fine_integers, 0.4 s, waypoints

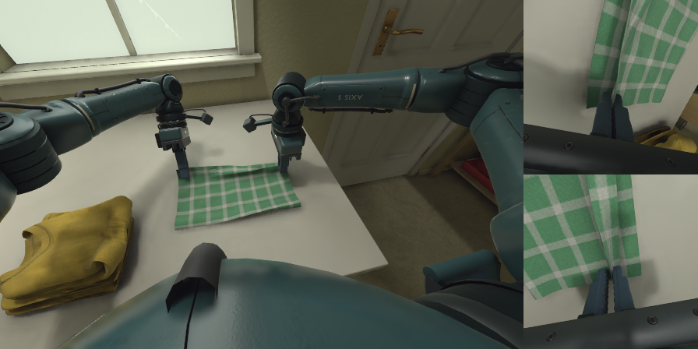R 463 -166 826, -1 0 -100, 100 -6 -1, 9. L 501 94 825, -53 1 -85, -85 2 53, 2. Base. Head -14 48. Camera 105 -19 1224, 64 -16 -75, -24 -97 0
46304,-16551,82615,-22823,-21511,146,880,50084,9447,82475,18855,-19206,-5547,191,0,0,0,-2408,8457

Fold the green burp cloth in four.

46338,-16549,82428,-22753,-21433,407,933,50073,9449,82472,18844,-19196,-5560,0,-25,18,0,-2405,8456
